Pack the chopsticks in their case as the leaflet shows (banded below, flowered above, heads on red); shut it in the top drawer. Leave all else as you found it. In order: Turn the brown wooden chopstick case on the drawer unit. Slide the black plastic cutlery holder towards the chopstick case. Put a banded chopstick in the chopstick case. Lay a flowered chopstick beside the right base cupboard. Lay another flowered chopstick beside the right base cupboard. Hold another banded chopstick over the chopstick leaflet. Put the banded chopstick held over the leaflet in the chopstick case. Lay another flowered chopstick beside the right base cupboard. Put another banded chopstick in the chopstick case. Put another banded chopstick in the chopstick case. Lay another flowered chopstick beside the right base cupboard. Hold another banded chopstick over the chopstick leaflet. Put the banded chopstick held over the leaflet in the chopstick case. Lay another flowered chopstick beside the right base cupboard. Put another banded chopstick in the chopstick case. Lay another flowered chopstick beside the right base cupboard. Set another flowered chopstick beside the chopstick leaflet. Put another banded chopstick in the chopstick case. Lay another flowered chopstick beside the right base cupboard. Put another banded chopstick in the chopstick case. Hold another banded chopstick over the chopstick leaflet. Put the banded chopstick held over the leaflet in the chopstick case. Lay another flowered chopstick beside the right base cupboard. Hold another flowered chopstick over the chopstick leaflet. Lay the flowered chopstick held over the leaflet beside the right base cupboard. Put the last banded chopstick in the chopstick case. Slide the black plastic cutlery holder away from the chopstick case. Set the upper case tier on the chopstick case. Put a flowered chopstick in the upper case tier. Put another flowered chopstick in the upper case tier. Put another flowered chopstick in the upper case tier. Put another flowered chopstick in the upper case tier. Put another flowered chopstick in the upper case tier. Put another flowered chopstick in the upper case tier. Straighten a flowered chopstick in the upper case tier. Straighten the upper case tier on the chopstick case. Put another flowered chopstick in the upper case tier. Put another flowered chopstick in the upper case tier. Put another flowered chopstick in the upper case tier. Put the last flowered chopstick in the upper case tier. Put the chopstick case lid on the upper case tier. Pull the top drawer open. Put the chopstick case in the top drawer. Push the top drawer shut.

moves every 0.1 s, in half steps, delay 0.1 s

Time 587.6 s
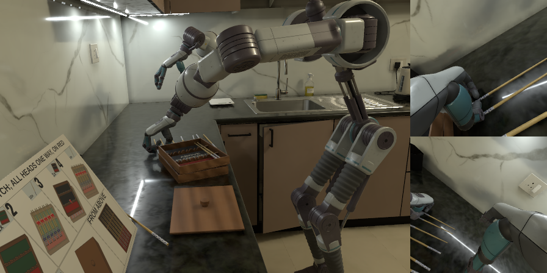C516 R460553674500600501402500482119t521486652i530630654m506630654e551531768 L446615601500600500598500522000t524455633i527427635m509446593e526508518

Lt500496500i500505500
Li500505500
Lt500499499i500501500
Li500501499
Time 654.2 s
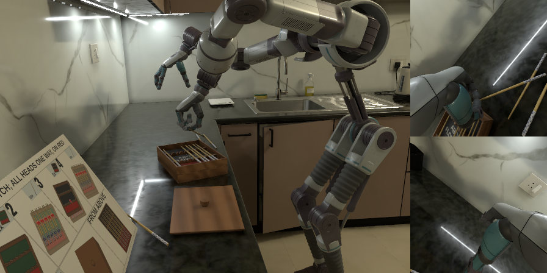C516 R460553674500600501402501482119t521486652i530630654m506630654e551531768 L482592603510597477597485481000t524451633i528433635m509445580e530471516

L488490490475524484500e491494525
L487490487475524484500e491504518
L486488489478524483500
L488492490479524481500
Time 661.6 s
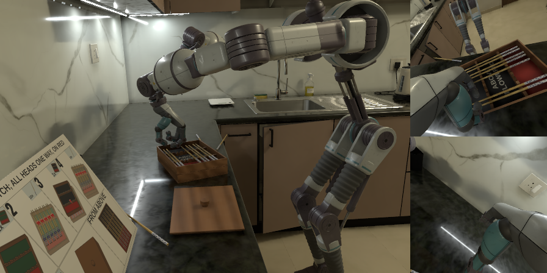C516 R460553674500600501402500482119t521486652i530630654m506630654e551531768 L460597571473593476418465455003t524459633i527425635m509446592e531505507

L519472519482474505500
L524484525480468506500
L526488526481468507500
L524490525482468510500
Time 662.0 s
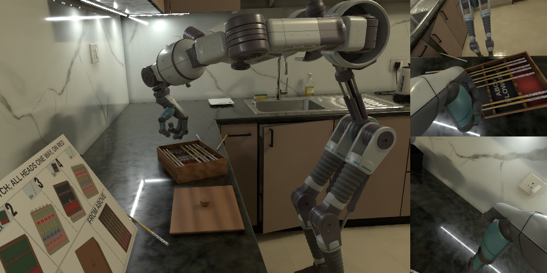C516 R460553674500600501402501482119t521486652i530630654m506630654e551531768 L464590573475589463427457447003t524459633i527425635m509446592e530499508

L525490524483468511500e494470513
L527492525485466512500
L527492525487466513500
L527492525489466514500
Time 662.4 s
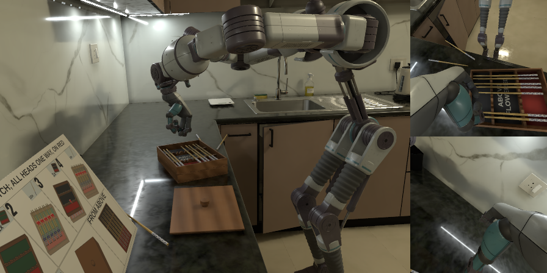C516 R460553674500600501402501482119t521486652i530630654m506630654e551531768 L469588578479582447445445437003t524459633i527425635m509446592e529493511

L528494523490466515500
L526496522492468516500e497478508
L525498524494468517500e498474511
L525498524495466518500
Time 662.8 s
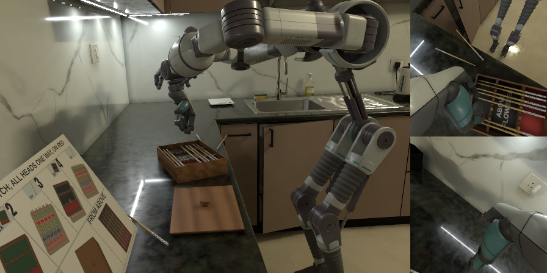C516 R460553674500600501402500482119t521486652i530630654m506630654e551531768 L475586582485575436467435431003t524459633i527425635m509446592e528489513

L525496524497466519500
L529504521498466518500
L525502521500468519500
L525502521502468518500
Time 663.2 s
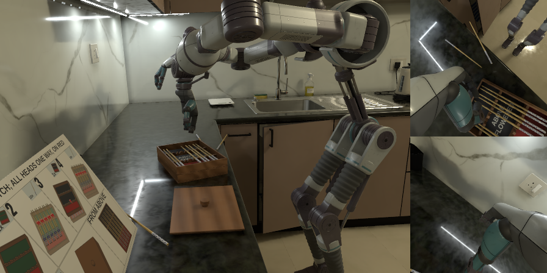C516 R460553674500600501402501482119t521486652i530630654m506630654e551531768 L481586587492571430494430429003t524459633i527425635m509446592e528485514

L526502519504468519500e504484498
L526504519506466520500
L526504519509468520500
L527508520510468518500
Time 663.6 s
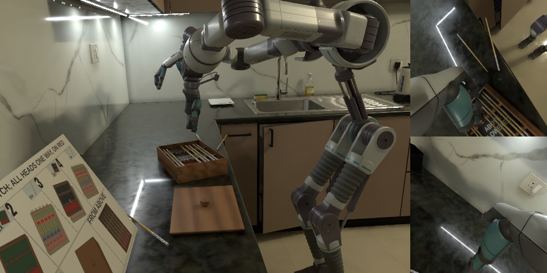C516 R460553674500600501402500482119t521486652i530630654m506630654e551530768 L486587591498572431521433429003t524459633i527425635m509446592e529483514

L526506519511468519500
L524508518512468518500e506502487
L525510516514470519500
L526510515515470517500
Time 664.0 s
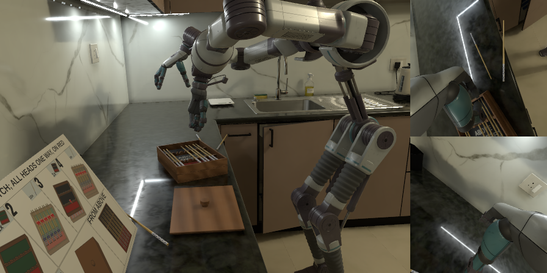C516 R460553674500600501402500482119t521486652i530630654m506630654e551531768 L492588595504577437545442432003t524459633i527425635m509446592e530483512

L528510516517470518500
L525512516518470516500
L525514516519470515500
L526516515521472516500e512528474
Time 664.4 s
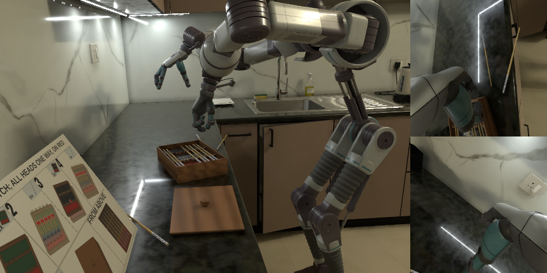C516 R460553674500600501402500482119t521486652i530630654m506630654e551531768 L498591599507585447566457439003t524459633i527425635m509446592e532487507

L526516512521472516500e513530473
L525516514522472514500e514536471
L526518515525474514500
L525518514526474512500
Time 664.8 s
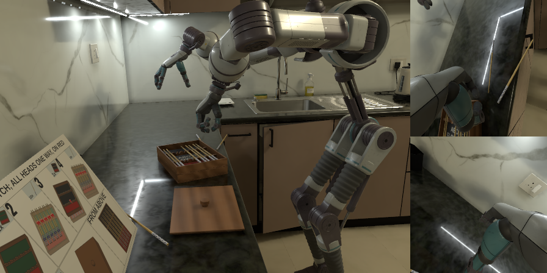C516 R460553674500600501402500482119t521486652i530630654m506630654e551531768 L503595603507592462582473449003t524459633i527425635m509446592e534494502

L526522512527474510500
L526522512527474510500
L526522512527476510500
L522520510523480508500e525552473
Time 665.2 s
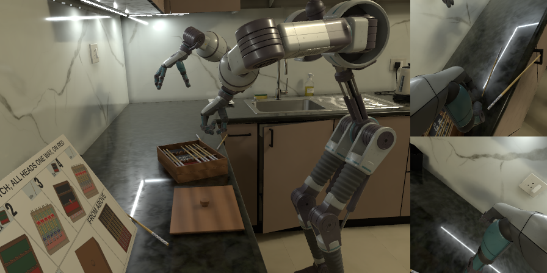C516 R460553674500600501402500482119t521486652i530630654m506630654e551531768 L508599606505598482592488462003t524459633i527425635m509446592e539506495

L517518506520484506500e523542479
L513512506516490505500e519534486
L509510504509492504500e512526489
L506508502506494502500e507516493
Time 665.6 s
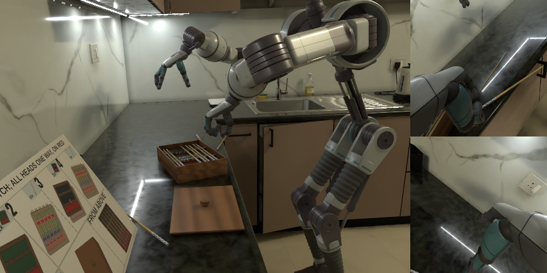C516 R460553674500600501402500482119t521486652i530630654m506630654e551531768 L512602609501600497596498472003t524459633i527425635m509446592e544515491

hold
L502502501502500501500
hold
hold
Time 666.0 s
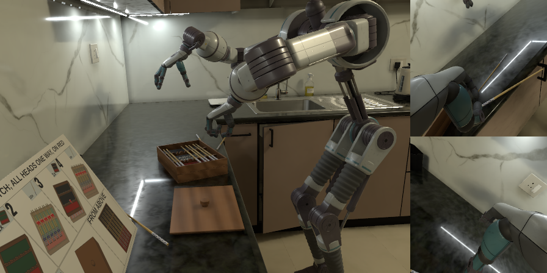C516 R460553674500600501402500482119t521486652i530630654m506630654e551531768 L512603609500600500597500475003t524459633i527425635m509446592e545517490

hold
L496522500
L491542499500498500500
L491550499
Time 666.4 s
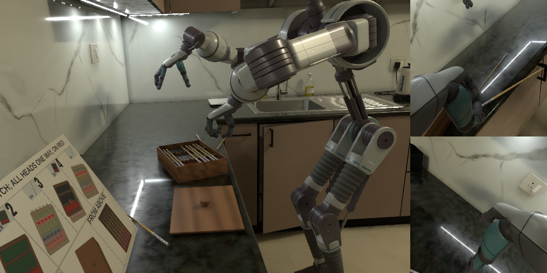C516 R460553674500600501402500482119t521486652i530630654m506630654e551531768 L512604609500600500597500474003t524459633i527425635m509446592e545518490

L493540500e501522506
L497530501e500512504
L498518499
L501516498
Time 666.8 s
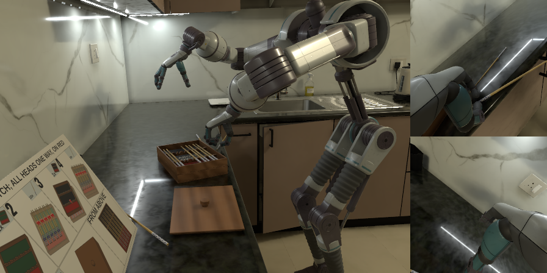C516 R460553674500600501402500482119t521486652i530630654m506630654e551530768 L511613609500600500597500475003t524459633i527425635m509446592e545523491

L500512500
L500508500
L500504500
Li499499501
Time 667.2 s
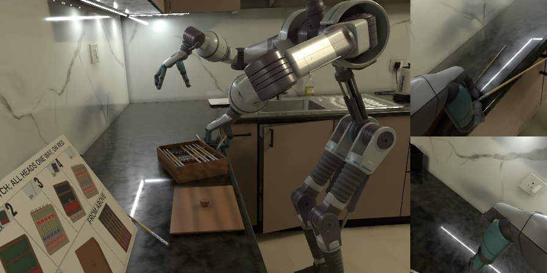C516 R460553674500600501402500482119t521486652i530630654m506630654e551531768 L511615609500600500597500475002t524459633i527425635m509446592e545525491

hold
Lt501498500i500500501
Lt500495500i500504501
hold
Lt500496500i500504501
Lt500497500i500504501
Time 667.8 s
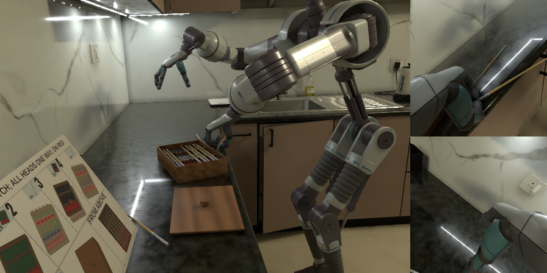C516 R460553674500600501402500482119t521486652i530630654m506630654e551531768 L511615609500600500597500475000t524455633i527428635m509446592e545525491

Lt500497500i500504501
Lt500497500i500504500
Lt500501500i500501500
Lt501499499i501502499m500500498
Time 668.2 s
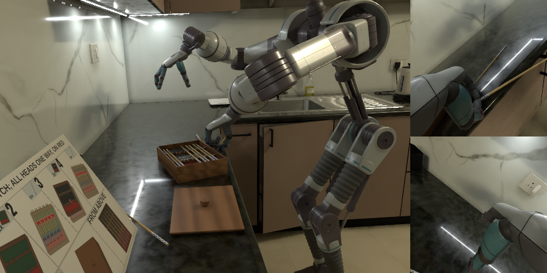C516 R460553674500600501402500482119t521486652i530630654m506630654e551531768 L510615609500600500597500475000t524453633i527431635m509446592e545525491

Lt501498498m500501496
Lt501497498i501503499
Li500503499m500500496
Lm500500496
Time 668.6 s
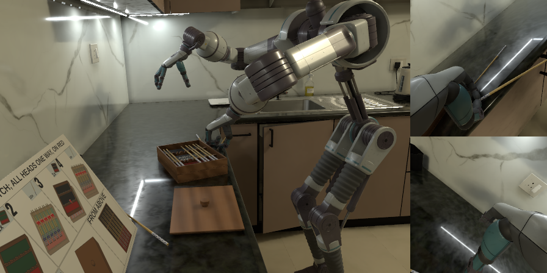C516 R460553674500600501402500482119t521486652i530630654m506630654e551531768 L511615609500600500597500475000t524453633i528432635m509447589e545525491

Lm500500496
Lm500500496
hold
L500496500m500499497
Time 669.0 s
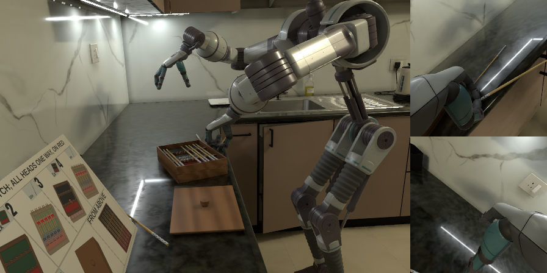C516 R460553674500600501402500482119t521486652i530630654m506630654e551531768 L511615609500600500597500475000t524453633i527432635m509447585e545525491

L500486500501500498500
L498474499504500498500
L499466497508500498500e510478480
L500458496514500497500e520476470
